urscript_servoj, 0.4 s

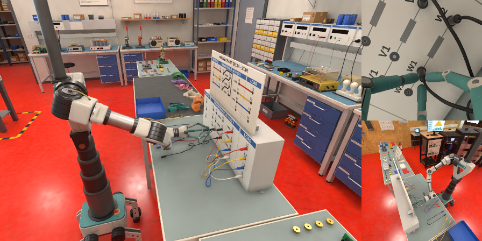R joints 68 12 -125 73 -23 -80 -47, 765 9 906, 100 -6 -3, -3 1 -100, 11, tips 0 -12 200, 11 7 199, -10 6 200. Torso joints 393. Base. Camera 270 -1081 1619, 24 85 -48, 96 -28 -1
servoj([1.1857, 0.2104, -2.1736, 1.2753, -0.3943, -1.3918, -0.8197])
rq_move(238)
set_thumb([0.000, -0.012, 0.200])
set_index([0.011, 0.007, 0.199])
set_middle([-0.010, 0.006, 0.200])
set_torso([0.393])
set_base([0.000, 0.000, 0.0000])

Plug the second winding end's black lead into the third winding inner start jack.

servoj([1.1913, 0.2081, -2.1702, 1.2589, -0.3901, -1.3727, -0.8191])
rq_move(255)
set_thumb([0.000, -0.003, 0.200])
set_index([0.009, 0.005, 0.199])
set_middle([-0.006, 0.003, 0.200])
set_base([0.000, 0.000, 0.0001])
